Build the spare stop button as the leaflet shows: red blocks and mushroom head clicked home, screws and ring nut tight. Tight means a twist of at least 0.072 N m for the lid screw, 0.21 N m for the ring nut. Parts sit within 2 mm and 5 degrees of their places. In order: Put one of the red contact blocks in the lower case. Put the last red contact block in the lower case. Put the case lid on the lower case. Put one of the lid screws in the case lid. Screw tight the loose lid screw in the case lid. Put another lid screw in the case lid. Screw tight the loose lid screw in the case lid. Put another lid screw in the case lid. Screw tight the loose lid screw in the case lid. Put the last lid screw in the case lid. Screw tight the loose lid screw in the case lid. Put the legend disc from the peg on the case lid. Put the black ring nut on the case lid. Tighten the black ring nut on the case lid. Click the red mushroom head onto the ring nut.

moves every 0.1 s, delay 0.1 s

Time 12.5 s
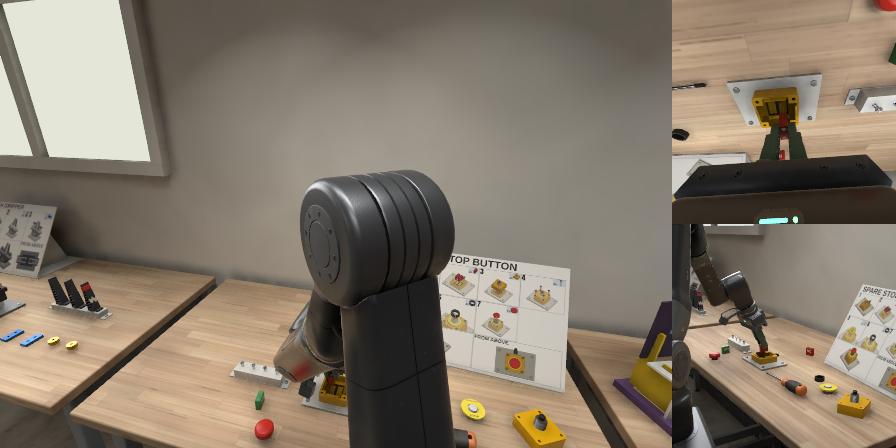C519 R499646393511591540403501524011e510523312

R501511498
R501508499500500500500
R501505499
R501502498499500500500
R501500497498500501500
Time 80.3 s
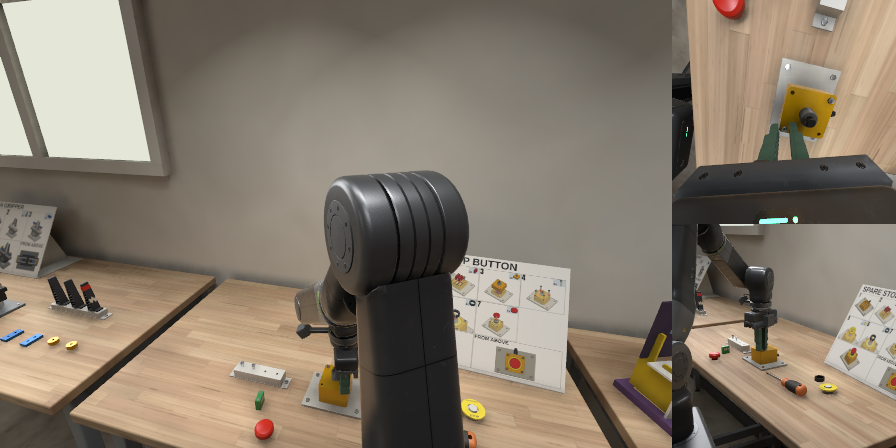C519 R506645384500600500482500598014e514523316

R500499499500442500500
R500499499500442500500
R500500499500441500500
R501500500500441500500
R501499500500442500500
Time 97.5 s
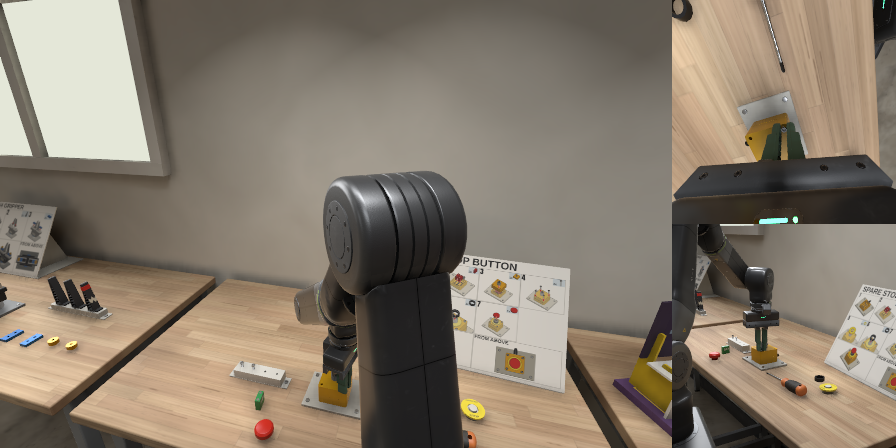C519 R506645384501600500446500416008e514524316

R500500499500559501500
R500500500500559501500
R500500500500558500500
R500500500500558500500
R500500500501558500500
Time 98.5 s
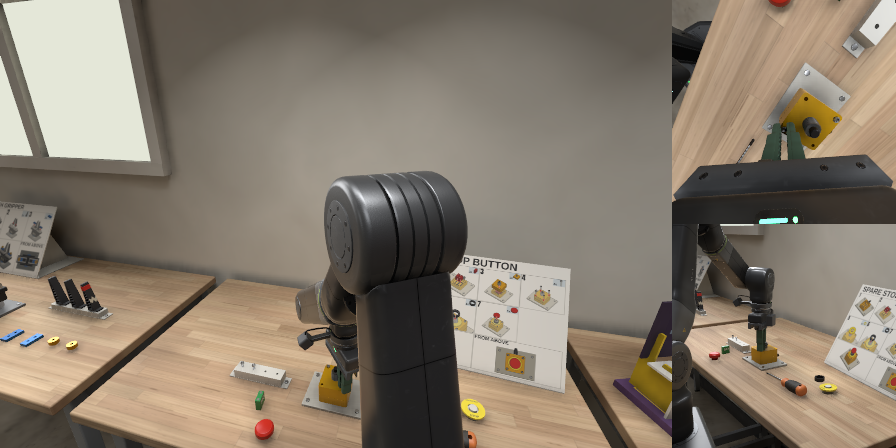C519 R506645384499600500468500595008e514524316

R501500499500558500500
R501500499500559500500
R501500499500559500500
R501500499500554500510
R501499499500533500506
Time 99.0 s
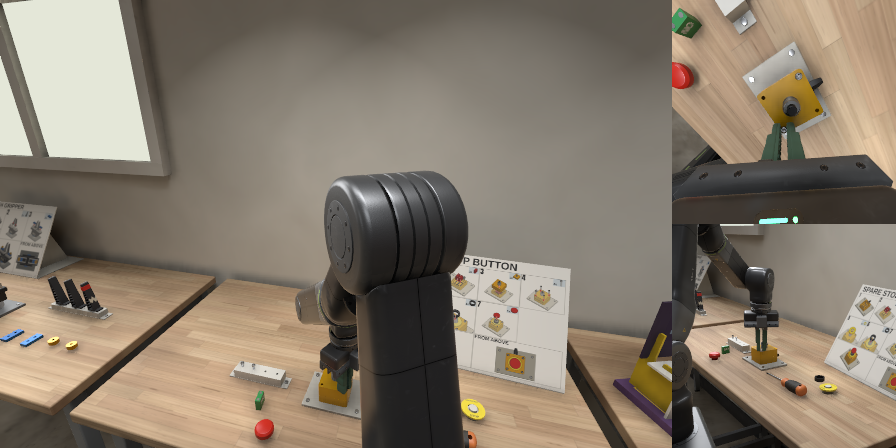C519 R506645384500600500577500563008e514524316

R501499499500511500500
hold
hold
hold
hold
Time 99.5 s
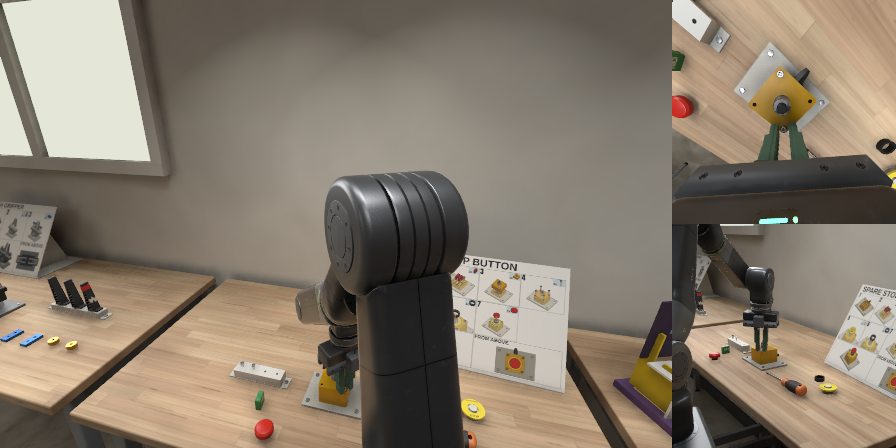C519 R506645384500600500583500555014e514523316

hold
R500500499500476500500
R500500499500452499500
R500500500500445500500
R500500499500444500500
R501499499500444500500
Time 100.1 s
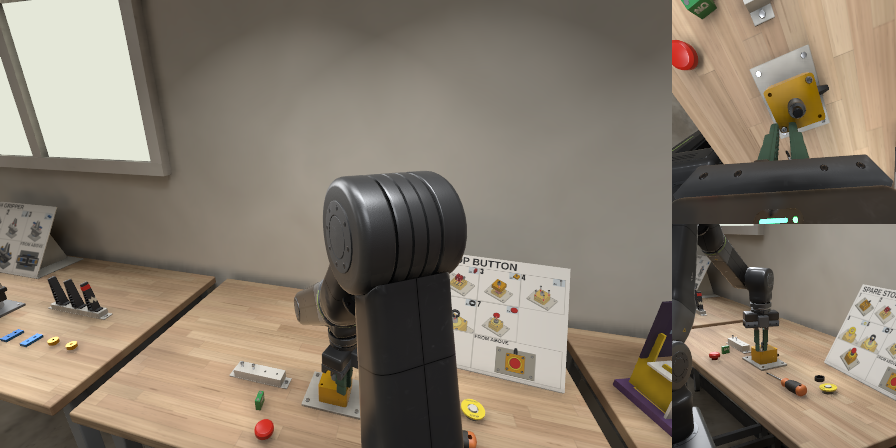C519 R506645384500600500540500592014e514524316

R501499499500444500500
R501499500500444500500
R501500499500444500500
R500500499500444501500
R500499499500444500500
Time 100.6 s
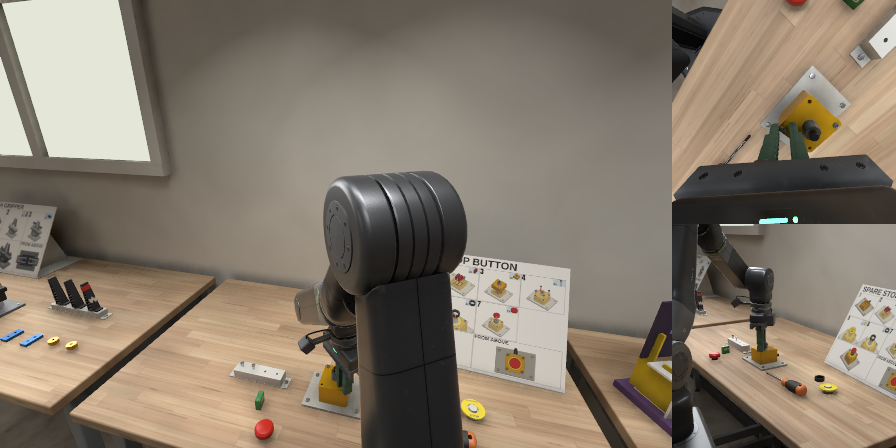C519 R506645384500600500429500571014e514524316

R501499499500443500500
R501500499500443500500
R501500500500444500500
R500499499500448500486
R500499499500468500500
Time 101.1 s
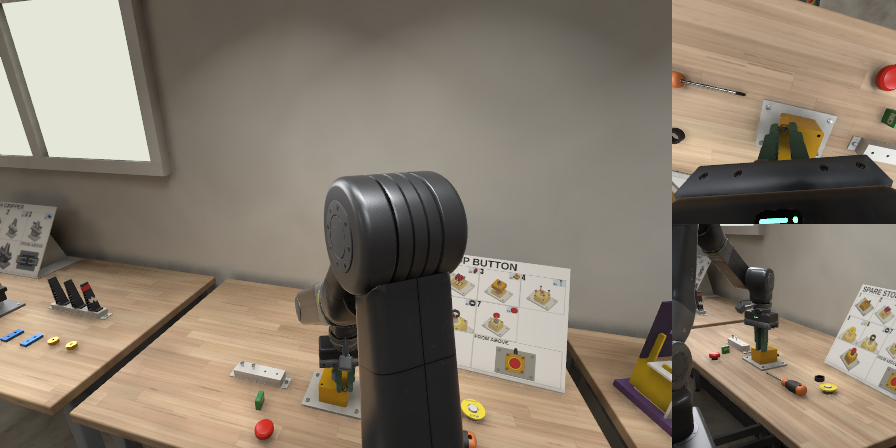C519 R506645384500600500402500481014e514524316

hold
R501500499500499500500
hold
R500500499500500500500
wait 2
R500500499500524500500
R500500499500548500500
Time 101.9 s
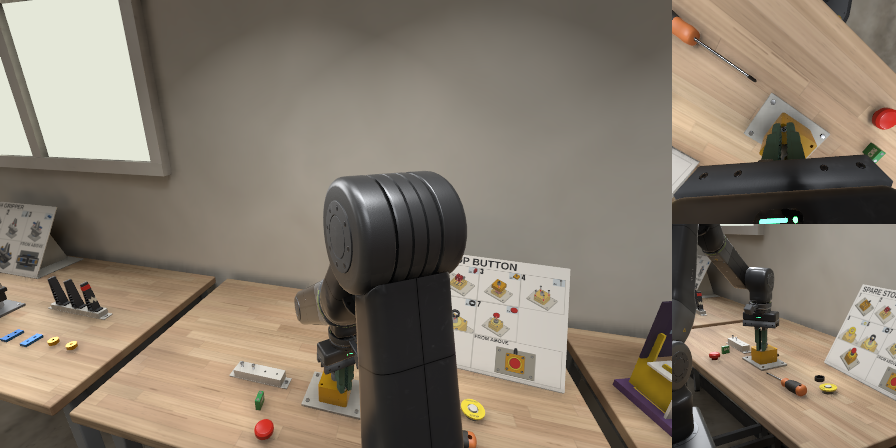C519 R506645384500600500411500454007e514524316

R500500499500556500500
R500500499500556500500
R500500499500556500500
R500500499500556500500
R500500499500556500500
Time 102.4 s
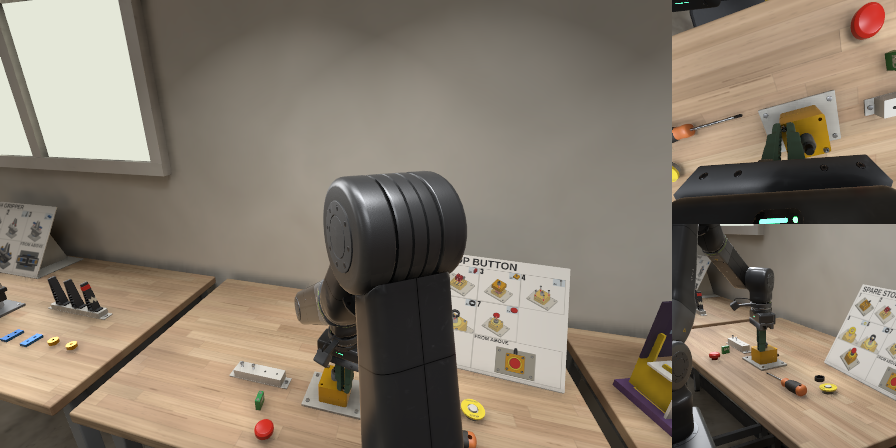C519 R506645384500600500420500560007e514524316

R500500499501556500500
R500500499501556500500
R500500500500556501500
R500500499500557501500
R501500499500557500500
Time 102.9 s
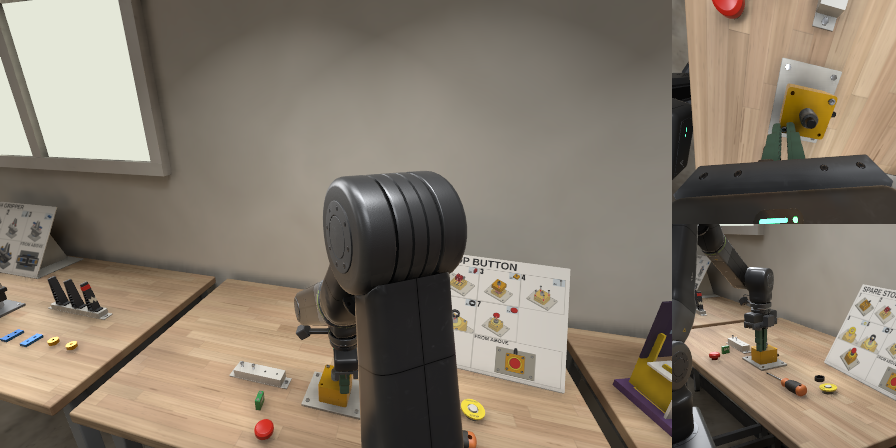C519 R506645384500600500504500600008e514524316

R501500499500556500500
R501500499500552500510
R501500499500532500506
R500500499500511500500
hold
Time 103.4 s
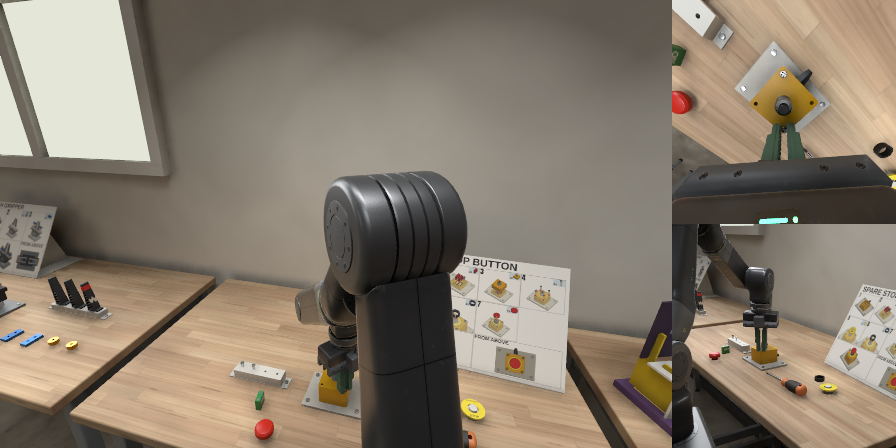C519 R506645384500600500582500557008e514524316

hold
hold
R501499500
hold
hold
hold
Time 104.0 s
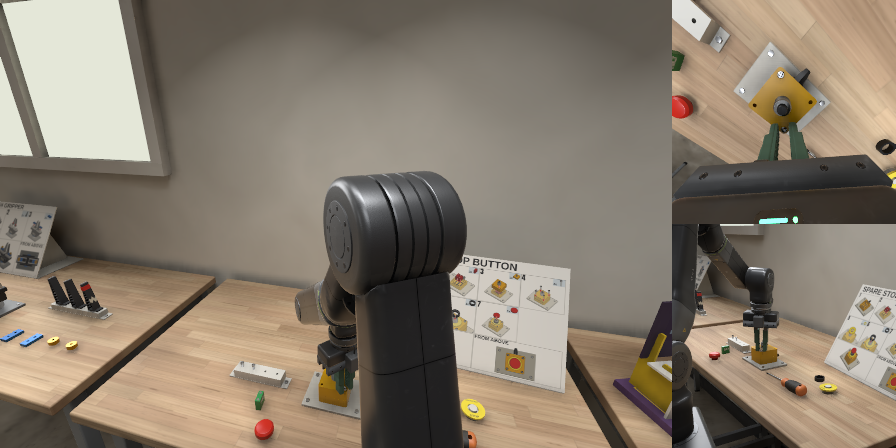C519 R506645384500600500583500556014e514524316

R500489499
R498479500500497500500
R490478503500482500500
R480482507500467500500
R474489509500458500500
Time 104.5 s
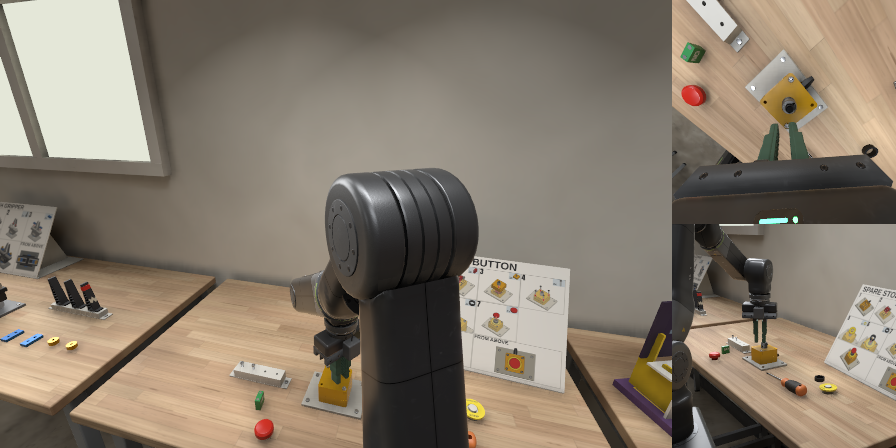C519 R502637385500600500571500570014e515522313

R472496510500454500500
R472500510500453500500
R472500510500453501503
R472500510500453501500
R472500510500453500500
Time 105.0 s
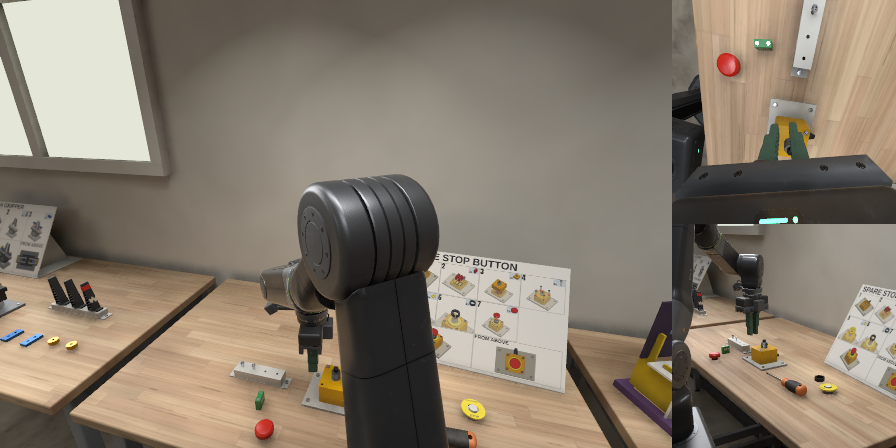C519 R486636391500600500490500600014e509525317

R472500510500453500500
R472500510500452501500
R472500510500452501500
R472499510500453501500
R472500510500453500500
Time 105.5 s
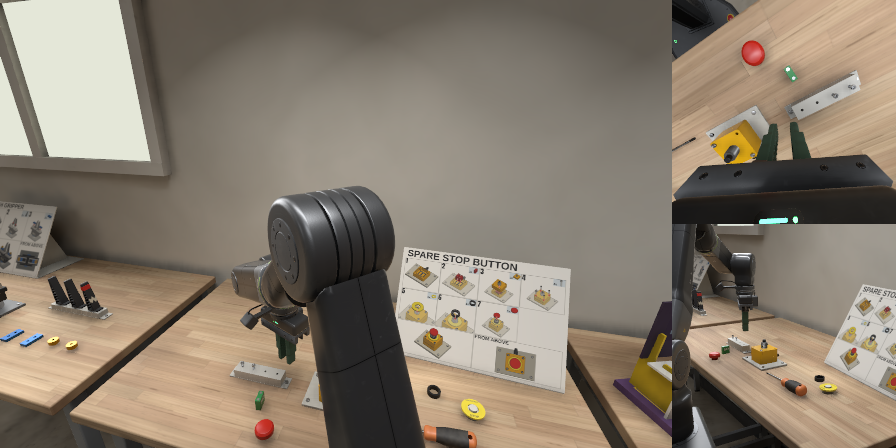C519 R468636397500600499410500544017e499530323

R472500510501453500500
R472500510500453501500
R473501510500453500500
R473508510500455500500
R476516508500460501500
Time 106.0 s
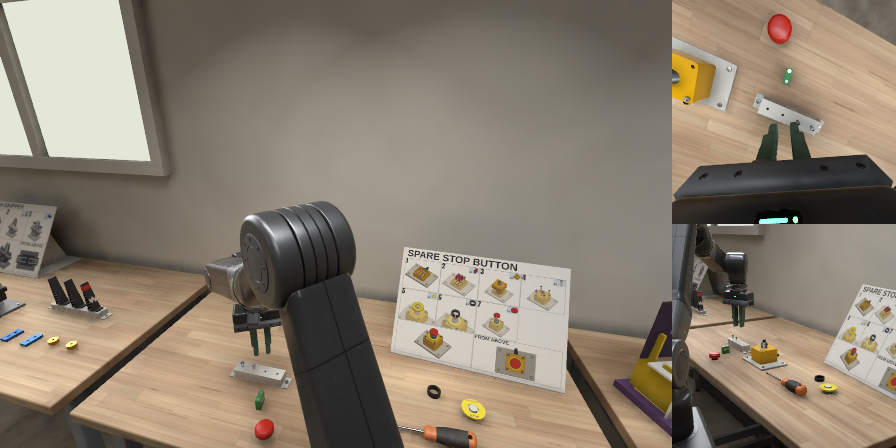C519 R454637402500600500406500465017e492535328

R486521505500474501500
R495520501501489500500
R499512499501497500500
hold
hold
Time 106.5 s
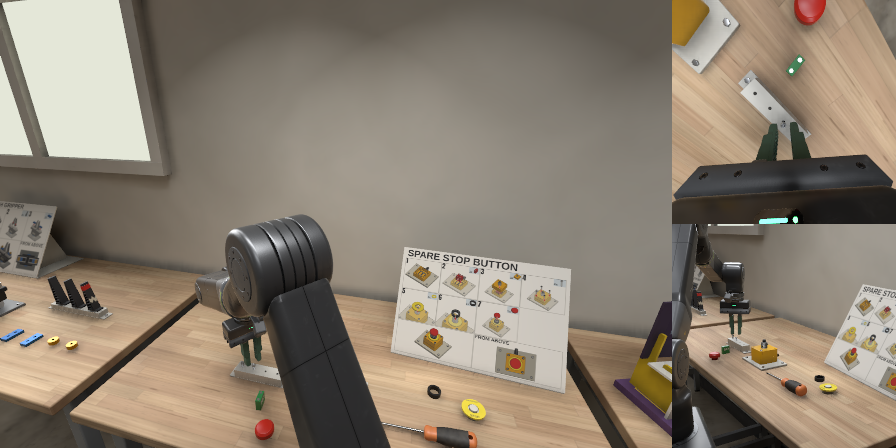C519 R448646404500600500423500436017e485540333

R501503500
R501508500
R501509500
R501507499
R501504499
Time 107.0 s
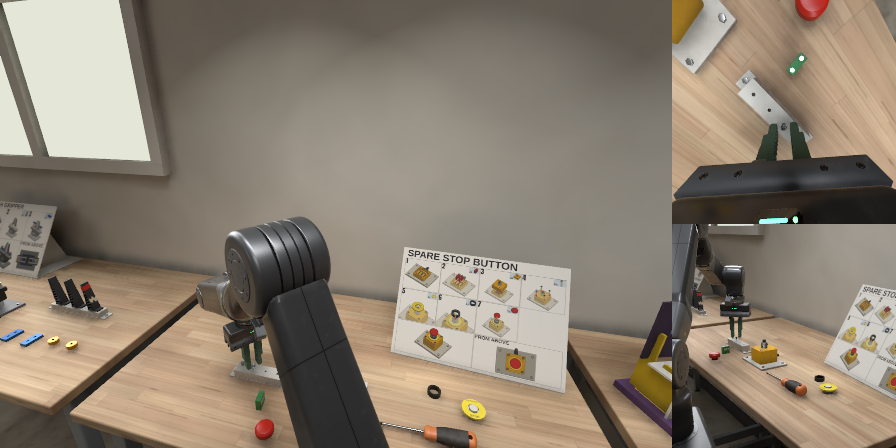C519 R449650404500600500423500437017e485542334

hold
hold
R500499499500500500483
hold
hold
hold
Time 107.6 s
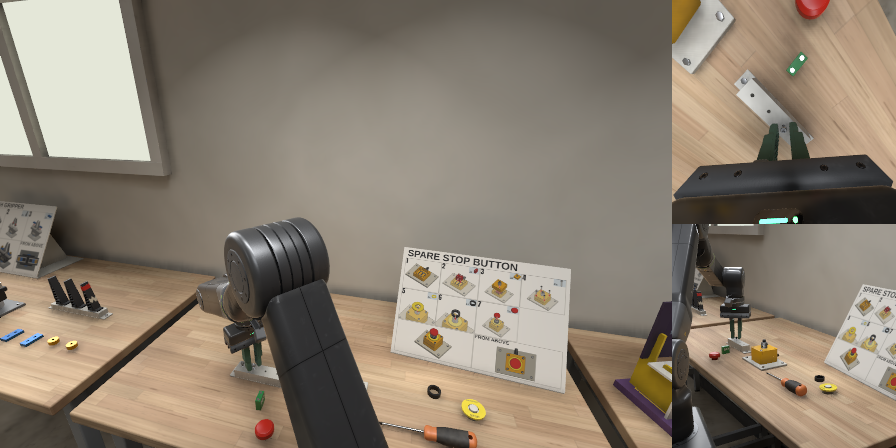C519 R448650404500600500423500437008e484542334

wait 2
R501490499
R501479499
R503471499500497500500
R507470498500492500500
R521476496500476500500
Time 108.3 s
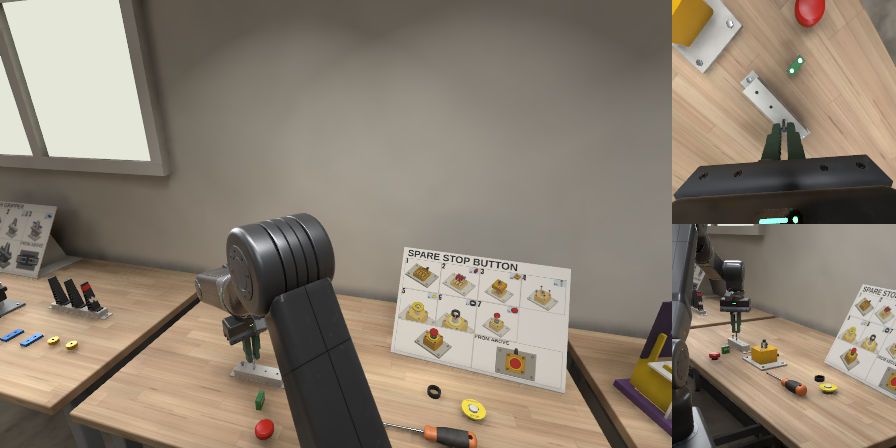C519 R449642404500600500424500435008e487539332

R535485494500459500500
R542492494500451500500
R542496493500450500500
R542498493500450499500
R542498494500449499500
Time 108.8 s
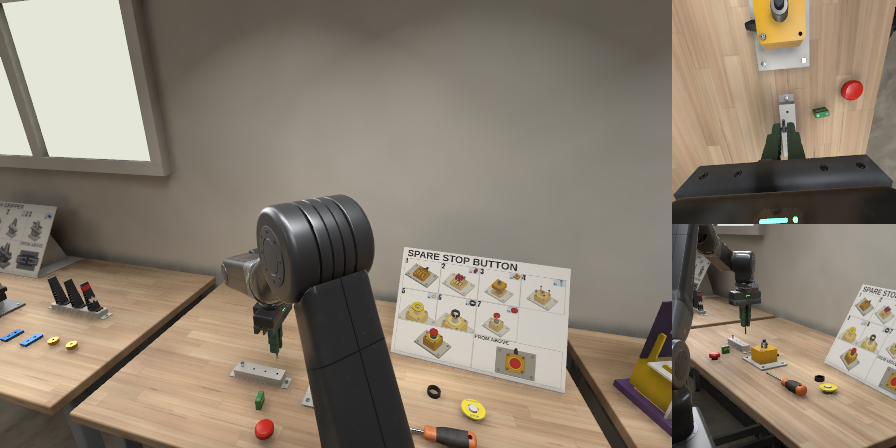C519 R466635402499600500487500401008e498532326

R542498493500449500500
R542497493500449500500
R543497493500449499500
R542497493500449499500
R542497493500449500500
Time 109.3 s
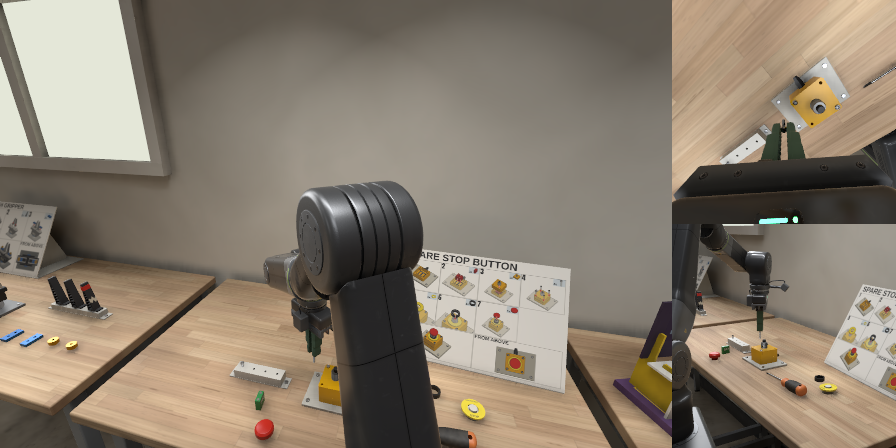C519 R490634399500600500575499434008e508527322

R540499493500451500500
R531504495501463500500
R520508496500476500500
R509506498500488500500
hold
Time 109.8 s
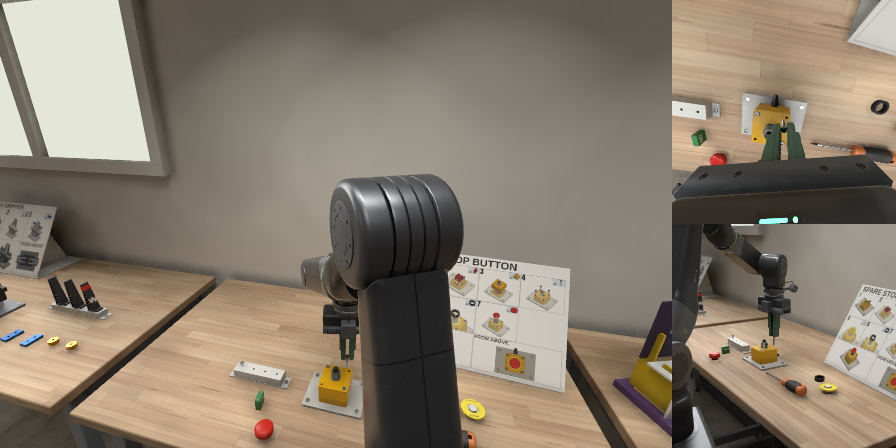C519 R508635397500600500600500505008e515525320

hold
hold
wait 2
R501503499
R501506499
R501508499
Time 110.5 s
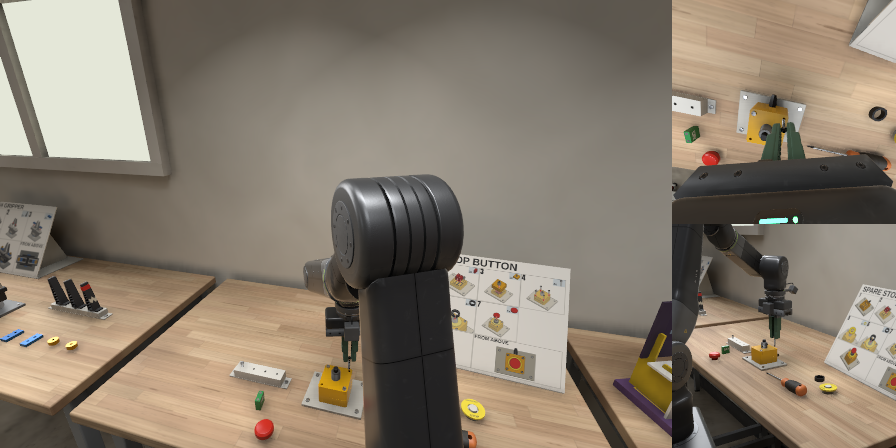C519 R509637397500600500600500508008e515525321

R501510499
R501513499
R500515498
R500512499
R500506499
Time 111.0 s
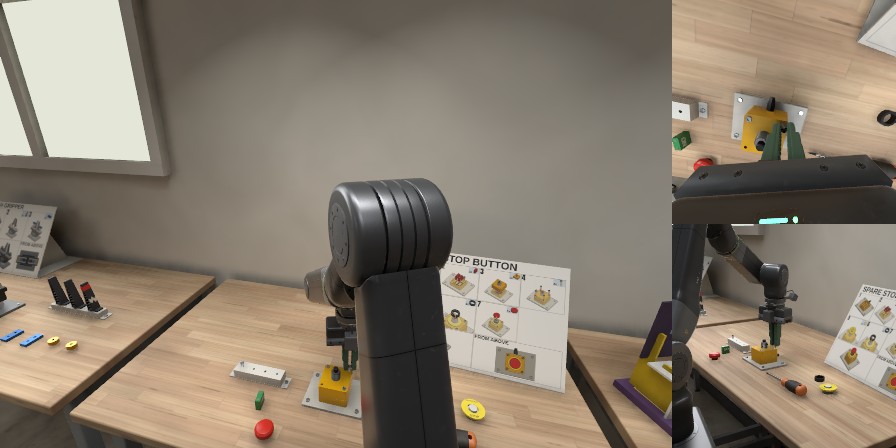C519 R509643397500600500600500508008e514527324

R500502499
hold
hold
R500501499500524500500
R501501499500549500500
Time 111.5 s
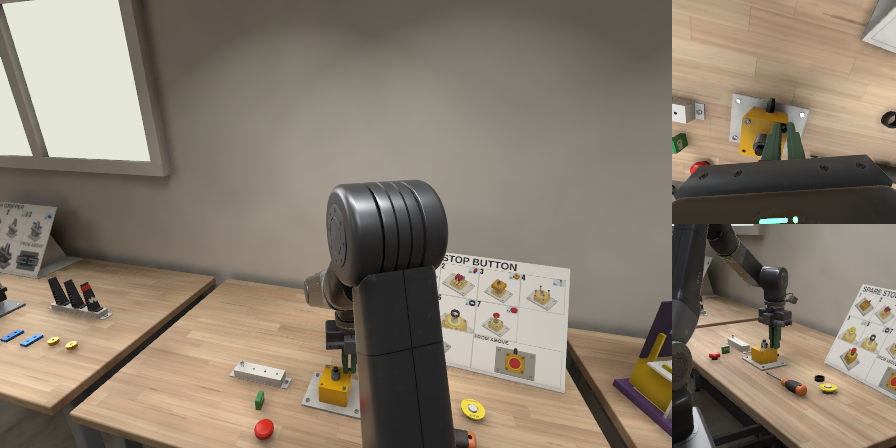C519 R509645397500600500600500493008e514527325

R501501499500558500500
R501501499500559500500
R500501499500559500500
R500501499500559500500
R500501499500559500500
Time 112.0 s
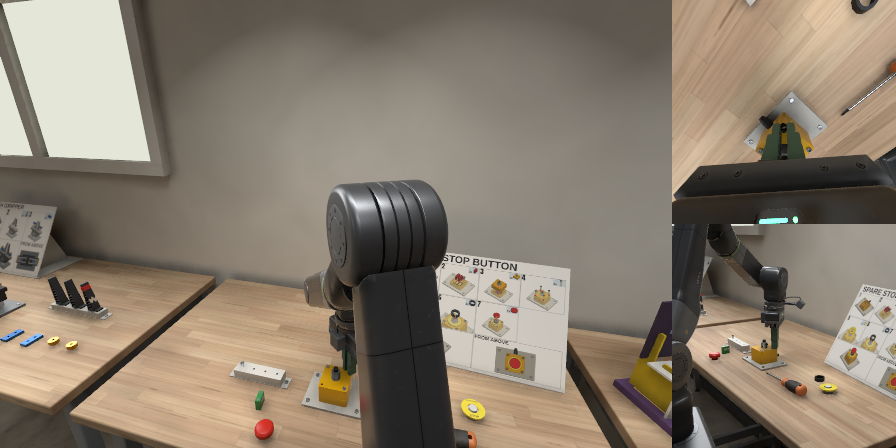C519 R509645397500600500548500412008e514527325

R501501499500559500500
R501501499500559500500
R501501499500559500500
R501501499500559501500
R501501499500559501500
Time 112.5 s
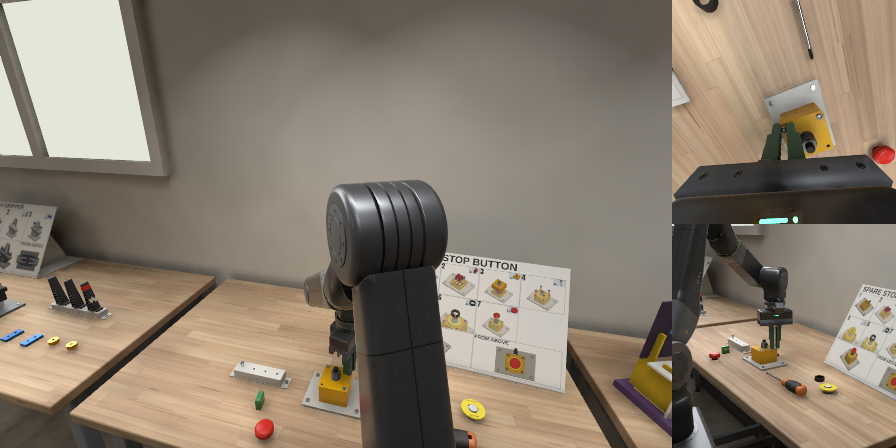C519 R509645397500600500441500419008e514527325

R501500499500559500500
R500500499500559500500
R500500499500559500500
R500500499500558500500
R500500499500558501500
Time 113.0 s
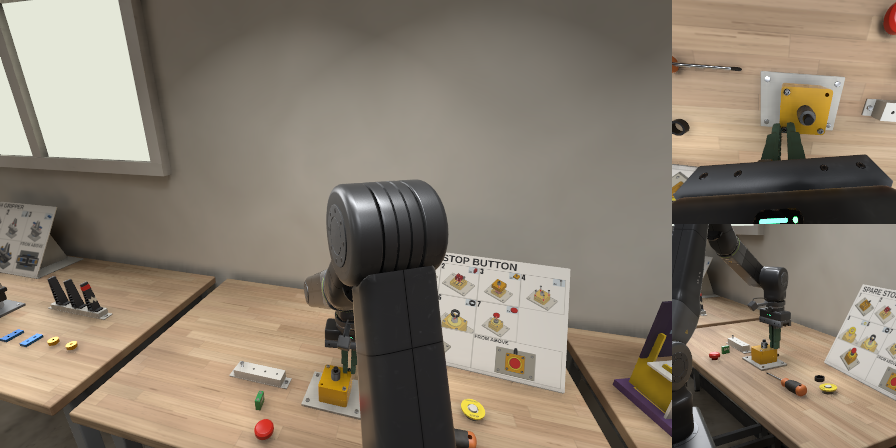C519 R509645397500600500402500519008e514527325

R500500499500558501500
R500500499500558500500
R500500499500558500500
R500500499500558500500
R500500499500559500500
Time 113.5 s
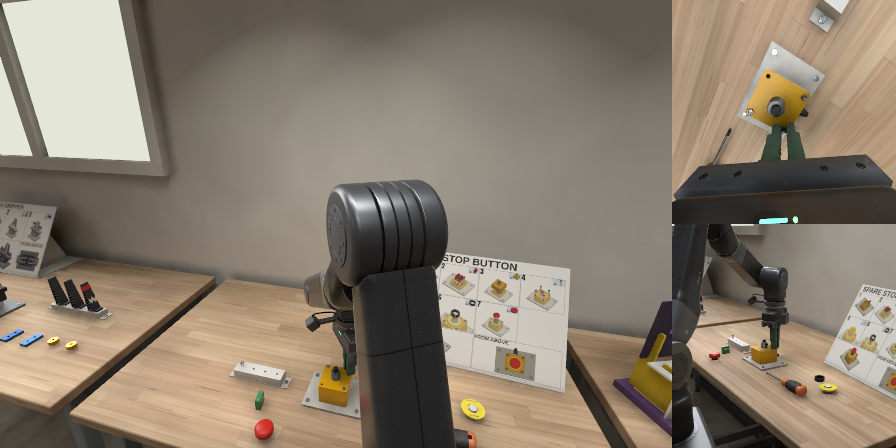C519 R509645397500600500474500597008e514527325

R500500499500559501500
R500500499501558501500
R500500499501558500500
R500500499500554500510
R500500499500533500506
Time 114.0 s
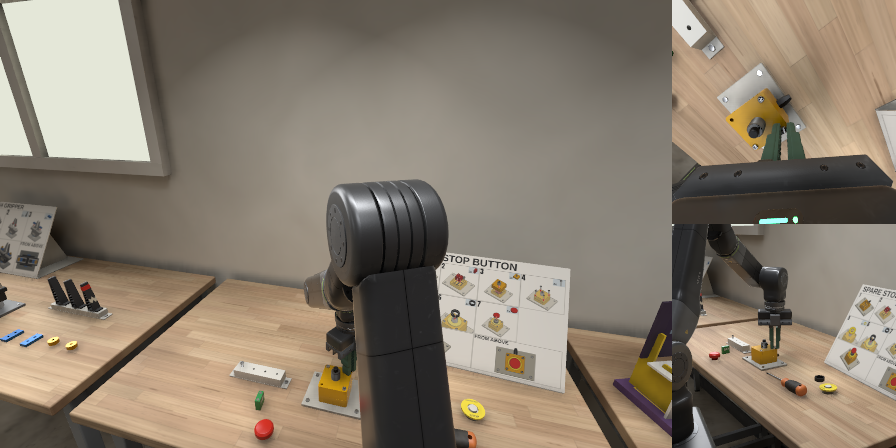C519 R509645397500600500575500566008e514527325

R500500499500511500500
hold
hold
hold
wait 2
R501498499500475500500
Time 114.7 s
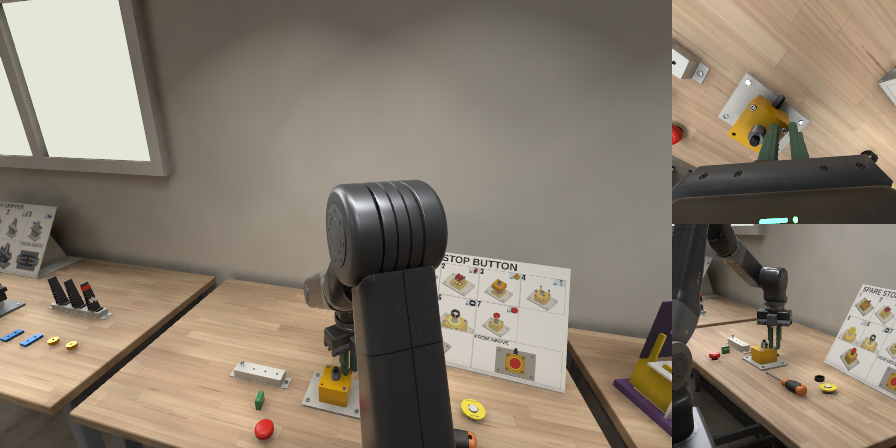C519 R509645397500600500587500550014e514527325

R501497499500450500500
R501497499500443500500
R501498499500442500500
R501499499500442500500
R500500499500442500500
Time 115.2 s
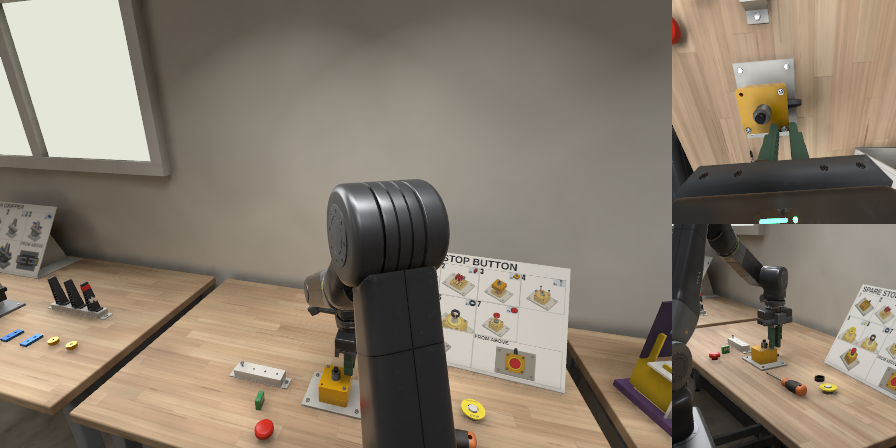C519 R509644397500600500500500600014e514527325

R500500499500442500500
R500499499500442500500
R501499499500442500500
R501499499500441500500
R501500499500441500500
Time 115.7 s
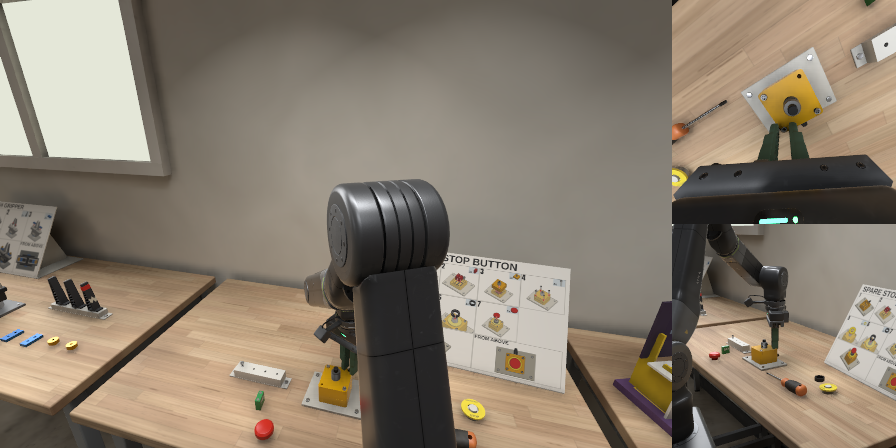C519 R509644397500600500415500553014e514527325

R500500499500442500500
R500499499500442500500
R500499499500442500500
R501499499500442500500
R501499499500442500500
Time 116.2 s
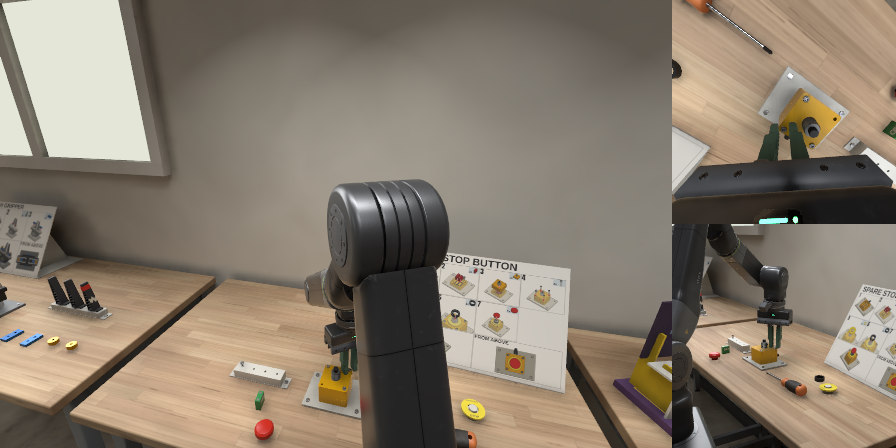C519 R509645396500600500416500446014e514527325

R501499500500442500500
R500500500500442500500
R500500499501442500500
R500499499501441500500
R501499499500441500500
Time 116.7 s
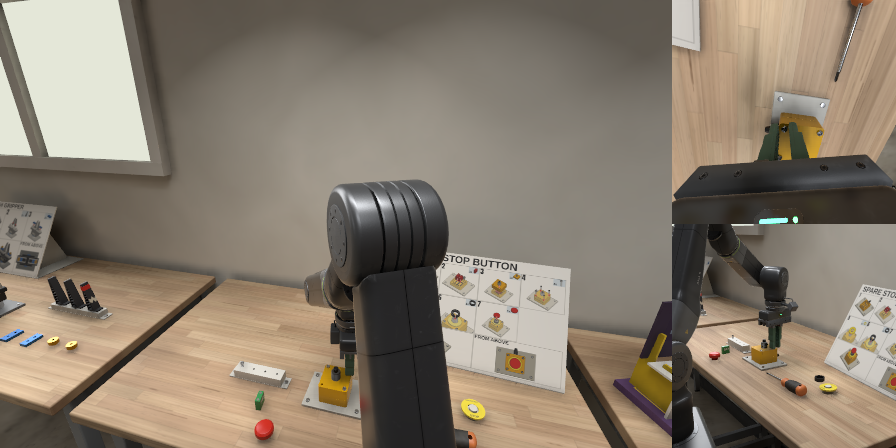C519 R509645397500600500523500403014e514527325

R501499499500442500500
R501499499500442500500
R500499499500442500500
R500500499500442500500
R501500499501446500486
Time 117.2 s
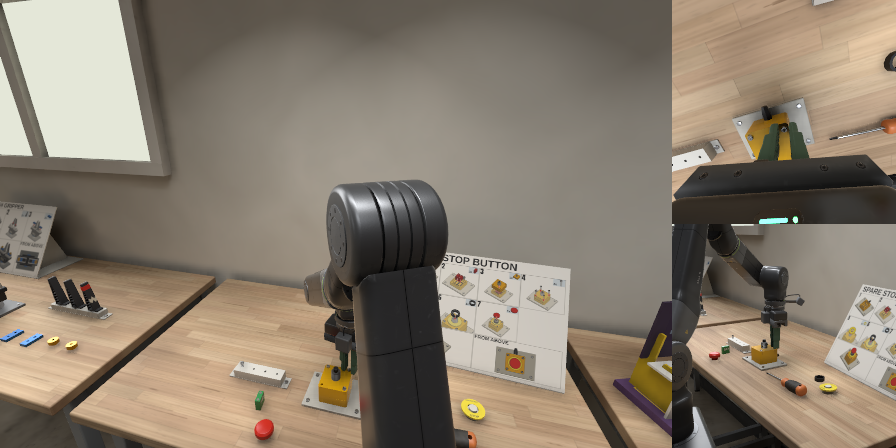C519 R509644397500600499595499468014e514527325

R501499499501467500500
R501499499500489500500
hold
hold
hold
hold
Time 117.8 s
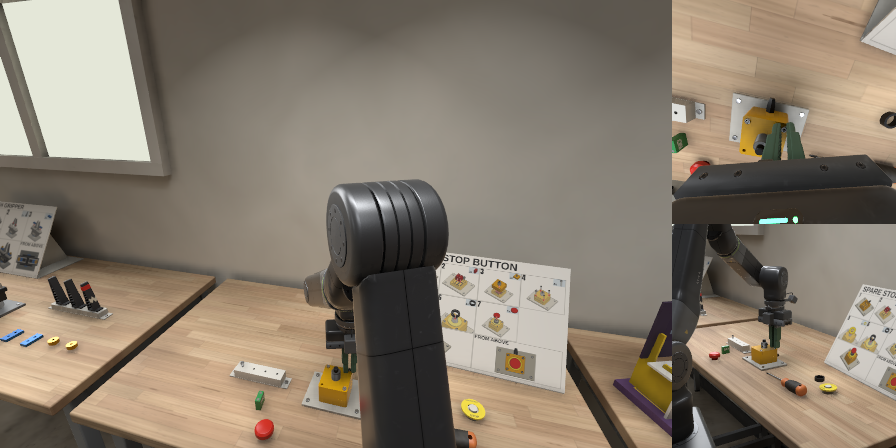C519 R509644397500600500600500508008e514527325

hold
R501499499500525500500
R501500499500550500500
R501500499500557500500
R500500499500558500500
R500500499500558500500
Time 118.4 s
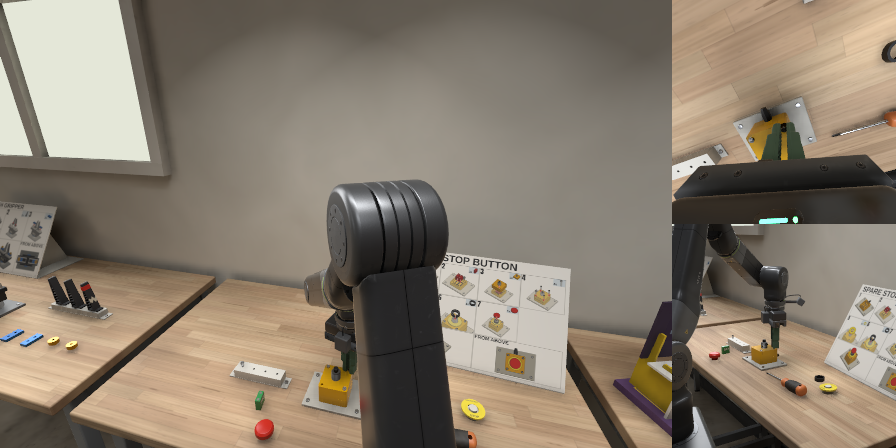C519 R509645397500600500581500441008e514527325

R500500499500558500500
R500500499500558500500
R500499499500558500500
R500499499500558500500
R500500499500558500500
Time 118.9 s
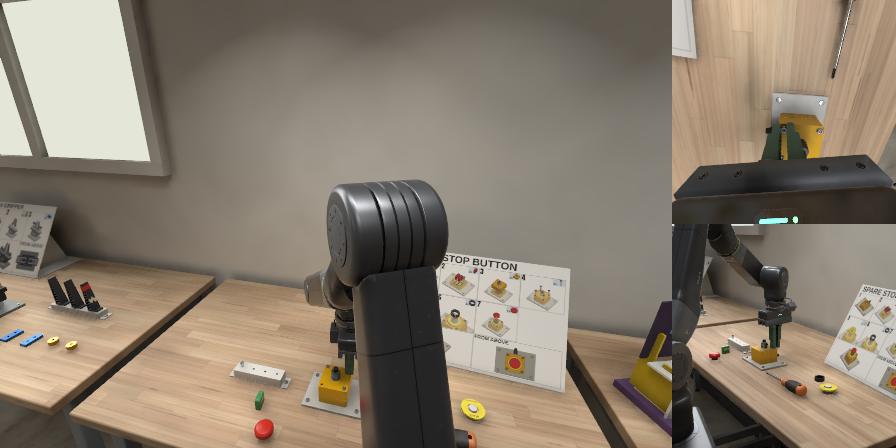C519 R509645397500600499482499402008e514527325

R500499499500559500500
R500499499500559500500
R500499500501558500500
R500499500501558500500
R500500500500558500500
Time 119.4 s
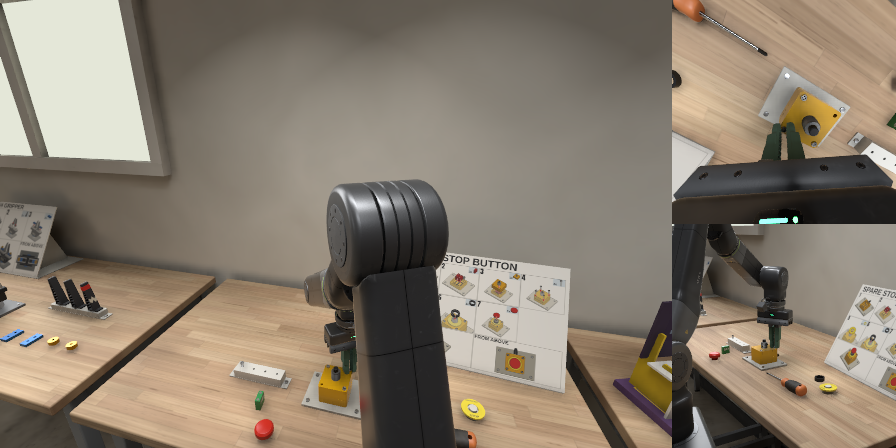C519 R509645397500600500401500485008e514527325

R501500500500558500500
R501500500501558500500
R501499500501558500500
R501499500500558500500
R501499500500558500500
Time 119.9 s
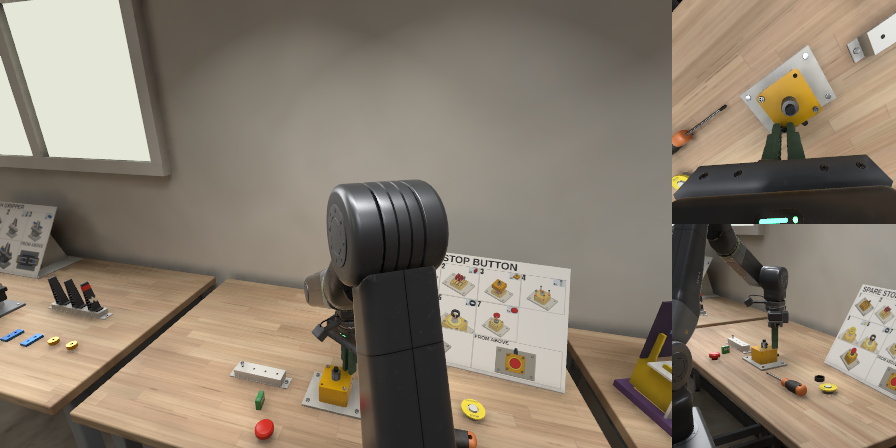C519 R509645397500600500435500576008e514527325

R501499500501558500500
R501499499501559500500
R501499499501559500500
R501499499500558500500
R501499499500558500500
